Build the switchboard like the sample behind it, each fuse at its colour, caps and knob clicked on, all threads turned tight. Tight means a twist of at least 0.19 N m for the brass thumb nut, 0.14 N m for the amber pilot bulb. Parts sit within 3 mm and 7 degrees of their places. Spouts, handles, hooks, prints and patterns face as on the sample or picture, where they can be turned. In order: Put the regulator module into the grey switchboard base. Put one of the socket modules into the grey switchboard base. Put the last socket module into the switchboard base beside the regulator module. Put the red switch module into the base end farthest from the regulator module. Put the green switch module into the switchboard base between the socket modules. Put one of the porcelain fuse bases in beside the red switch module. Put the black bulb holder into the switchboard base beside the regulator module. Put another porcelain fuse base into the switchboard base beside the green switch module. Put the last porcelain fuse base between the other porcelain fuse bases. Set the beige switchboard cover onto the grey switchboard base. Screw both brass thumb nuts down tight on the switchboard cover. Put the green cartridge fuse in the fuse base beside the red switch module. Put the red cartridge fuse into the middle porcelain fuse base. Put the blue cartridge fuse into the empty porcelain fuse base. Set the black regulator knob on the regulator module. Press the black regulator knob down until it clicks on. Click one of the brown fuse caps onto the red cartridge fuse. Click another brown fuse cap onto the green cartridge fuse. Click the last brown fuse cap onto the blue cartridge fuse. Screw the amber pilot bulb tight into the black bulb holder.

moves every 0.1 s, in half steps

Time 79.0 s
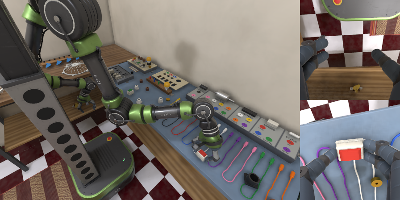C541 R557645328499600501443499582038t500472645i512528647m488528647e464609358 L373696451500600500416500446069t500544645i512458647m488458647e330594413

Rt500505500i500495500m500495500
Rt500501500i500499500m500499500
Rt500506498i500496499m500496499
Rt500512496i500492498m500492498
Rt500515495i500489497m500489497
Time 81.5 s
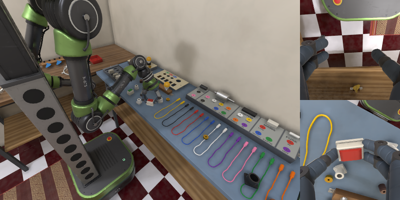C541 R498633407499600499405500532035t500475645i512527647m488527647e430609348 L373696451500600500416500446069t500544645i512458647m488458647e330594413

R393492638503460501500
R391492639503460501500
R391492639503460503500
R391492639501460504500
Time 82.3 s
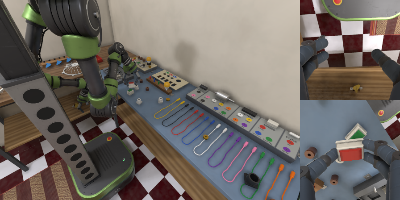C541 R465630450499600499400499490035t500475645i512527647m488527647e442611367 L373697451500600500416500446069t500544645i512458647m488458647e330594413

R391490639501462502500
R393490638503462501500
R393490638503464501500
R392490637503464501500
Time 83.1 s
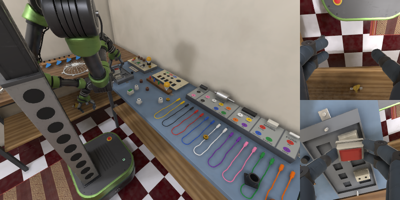C541 R433627493499600498411498454035t500475645i512527647m488527647e434602403 L372697451500600500416500446069t500544645i512458647m488458647e330594413

R395492638503472501500
R394496636503472501500
R398506630503474501500
R416524608503478501500
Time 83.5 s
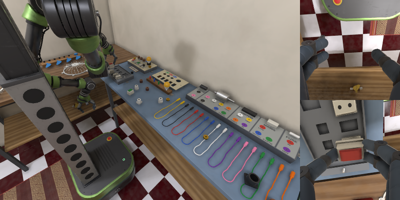C541 R417627514500600498419498442035t500475645i512527647m488527647e425590420 L372697451500600500416500446069t500544645i512458647m488458647e330594413

R435542581503482501500
R462550547
R483546522
R494534507
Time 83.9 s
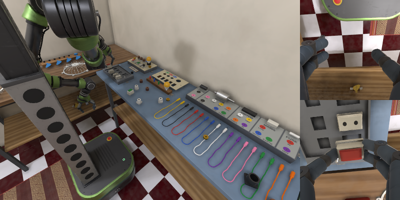C541 R410634522499600498423498437035t500475645i512527647m488527647e421581428 L372697451500600500416500446069t500544645i512458647m488458647e330594413

R498524501
R499514498
hold
hold
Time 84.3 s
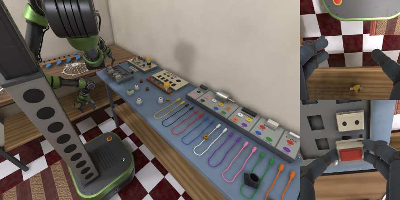C541 R410637523499600499423499437035t500475645i512527647m488527647e421581428 L372697451500600500416500446069t500544645i512458647m488458647e330594413

hold
Rt500512497i500488496m500487496
hold
hold
hold
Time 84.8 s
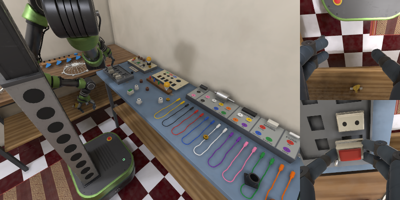C541 R410637523499600499423499437035t500474645i512526646m488526646e421581428 L372697451500600500416500446069t500544645i512458647m488458647e330594413

hold
R502500493
hold
hold
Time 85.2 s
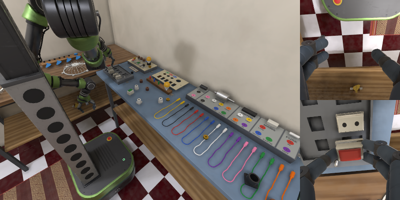C541 R410637522499600499423499437035t500474645i512526646m488526646e421582428 L372697451500600500416500446069t500544645i512458647m488458647e330594413

hold
hold
R496506495
R493512492503502501500
R493518492
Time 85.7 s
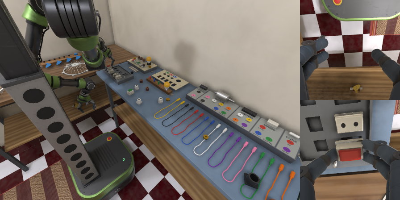C541 R410638522499600499422499437035t500474645i512526646m488526646e421582427 L372697451500600500416500446069t500544645i512458647m488458647e330594413

R495524493
R496526495
R499526496
R499518496
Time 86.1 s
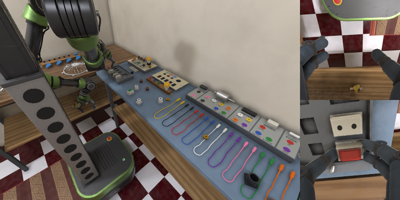C541 R409642522499600500422499437035t500474645i512526646m488526646e421582427 L372697451500600500416500446069t500544645i512458647m488458647e330594413

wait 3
Rt500510497i500492498m500492498
Rt500503499i500497499m500497499
Rt500499500i500501500m500501500
Rt500498500i500502500m500502500
Rt500497500i500503500m500503500
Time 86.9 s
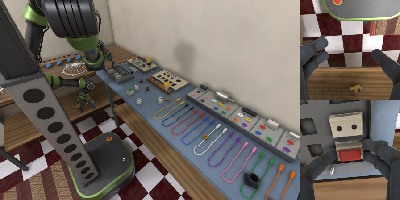C541 R409642522499600500422499437039t500472645i512528646m488528646e421582427 L372697451500600500416500446069t500544645i512458647m488458647e330594413

Rt500496500i500504500m500504500
Rt500488500i500512500m500512500
Rt500487500i500513500m500512500
Ri500514500m500513500
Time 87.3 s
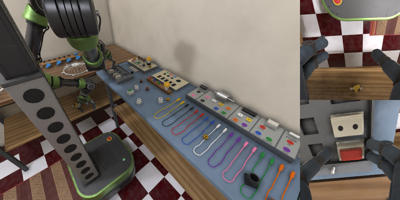C541 R410642522499600500422499437057t500460645i512534646m488535646e421582427 L373697451500600500416500446069t500544645i512458647m488458647e330594413

Ri500513501m500512501
Ri500513501m500512501
hold
Ri500499500m500499500
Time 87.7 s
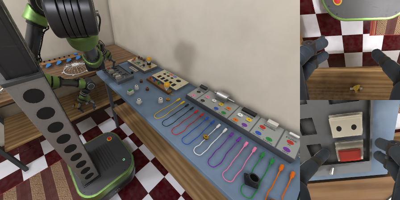C541 R409642522499600500422499437072t500457645i512547647m488546647e421582427 L372697451500600500416500446069t500544645i512458647m488458647e330594413

Ri500496500
R501498497m500496500
R501484497i500497500
R502468495
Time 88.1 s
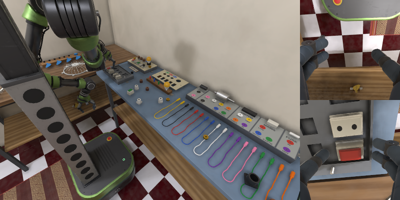C541 R409641522499600500422499437068t500457645i512543647m488543647e421582427 L372697451500600500416500446069t500544645i512458647m488458647e330594413

R511458483500498500500
R522458463
R545468433500496500500
R562478407500494500500
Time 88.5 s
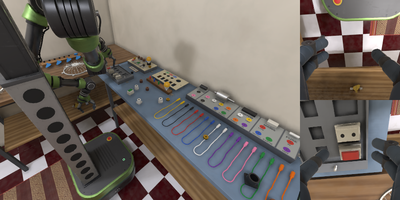C541 R413635516498600500423499436068t500457645i512542647m488543647e423587423 L372697451500600500416500446069t500544645i512458647m488458647e330594413

R580488385500492500500
R588494373498492501500
R593498369497492499500
R592500367497490499500
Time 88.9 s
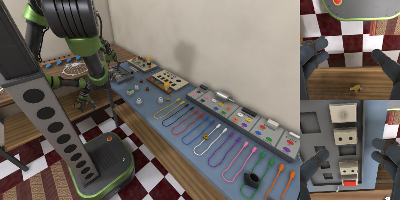C541 R427634497498600500426499433068t500457645i512542647m488543647e431600406 L373696451500600500416500446069t500544645i512458647m488458647e330594413

R592500367499490498500
R592500367499490498500
R592500367499490498500
R592502367497490499500
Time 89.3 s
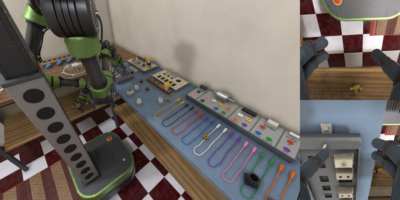C541 R441634477499600500429499429068t500457645i512542647m488543647e438608386 L373697451500600500416500446069t500544645i512458647m488458647e330594413

R592502367497490499500
R592502367498490501500
R589504371500492500500
R584506379500492500500
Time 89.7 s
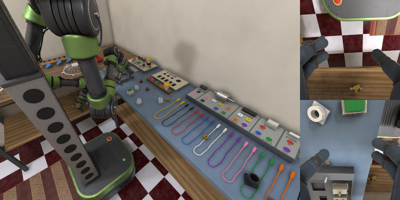C541 R456634457498600499433498426068t500457645i512542647m488543647e442611366 L373697451500600500416500446069t500544645i512458647m488458647e330594413

R567510401
R549512427499496498500
R526510458
hold
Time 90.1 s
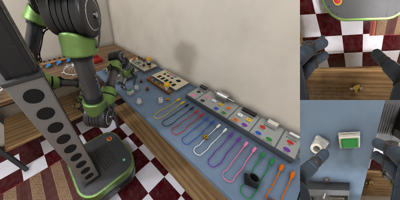C541 R464635446498600499435498424068t500457645i512542647m488543647e441611352 L373696451500600500416500446069t500544645i512458647m488458647e330594413

R503504492
hold
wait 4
R496502500
hold
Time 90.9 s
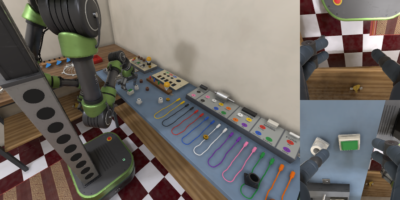C541 R464636446499600499435499424068t500457645i512542647m488543647e441611351 L373697451500600500416500446069t500544645i512458647m488458647e330594413

R496504500
hold
hold
hold
R498518501500504500500t500504500i500496500m500496500
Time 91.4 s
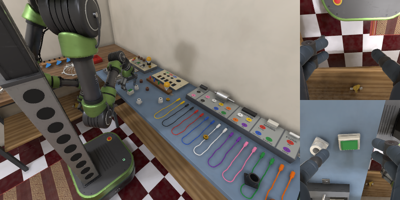C541 R464636446499600499435499424068t500457645i512542647m488543647e441611351 L373696451500600500416500446069t500544645i512458647m488458647e330594413

R498536501500508500500t500505500i500495500m500495500
R498552501500510500500t500505500i500495500m500495500
R497556499t500505500i500495500m500495500
R497542499t500505500i500495500m500495500
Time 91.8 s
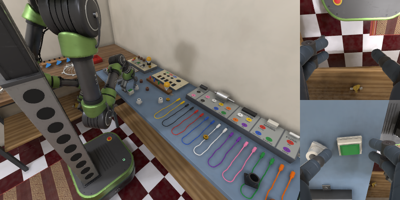C541 R464642446499600499432498427057t500463645i512537647m488537647e441610350 L373697451500600500416500446069t500544645i512458647m488458647e330594413

Rt500505500i500495500m500495500
Rt500505500i500495500m500495500
Rt500505500i500495500m500494500
Rt500505500i500495500m500494500
